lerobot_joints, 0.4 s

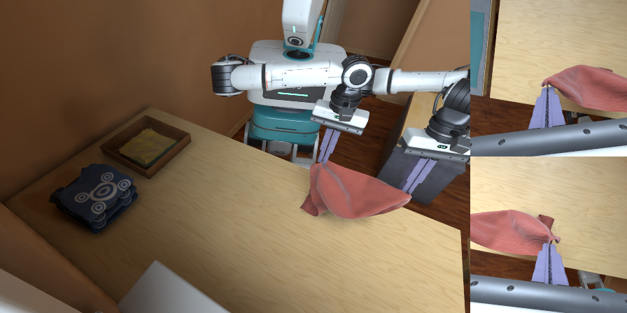R joints 112 -7 -82 80 -73 100 -73, 371 103 183, 8 -3 -100, -30 -95 0, 2. L joints 128 62 -108 106 -73 95 -140, 440 313 176, 13 -1 -99, -6 -100 1, 2. Torso joints 207. Base. Camera 906 -66 690, -69 -12 -71, -17 98 0
{"right_j1.pos": 112.4, "right_j2.pos": -6.5, "right_j3.pos": -82.1, "right_j4.pos": 80.5, "right_j5.pos": -73.4, "right_j6.pos": 99.8, "right_j7.pos": -73.0, "right_grip.pos": 2, "left_j1.pos": 128.4, "left_j2.pos": 61.7, "left_j3.pos": -107.8, "left_j4.pos": 106.0, "left_j5.pos": -72.9, "left_j6.pos": 95.0, "left_j7.pos": -140.5, "left_grip.pos": 2, "t1.pos": 206.9, "forward.pos": 0.0, "left.pos": 0.0, "turn_left.pos": 0.0}

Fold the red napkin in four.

{"right_j1.pos": 119.6, "right_j2.pos": -3.9, "right_j3.pos": -83.0, "right_j4.pos": 78.2, "right_j5.pos": -68.4, "right_j6.pos": 101.5, "right_j7.pos": -79.0, "right_grip.pos": 4, "left_j1.pos": 132.4, "left_j2.pos": 57.4, "left_j3.pos": -104.5, "left_j4.pos": 101.3, "left_j5.pos": -68.6, "left_j6.pos": 99.5, "left_j7.pos": -142.5, "left_grip.pos": 4, "t1.pos": 206.3, "forward.pos": 0.0, "left.pos": 0.0, "turn_left.pos": 0.0}
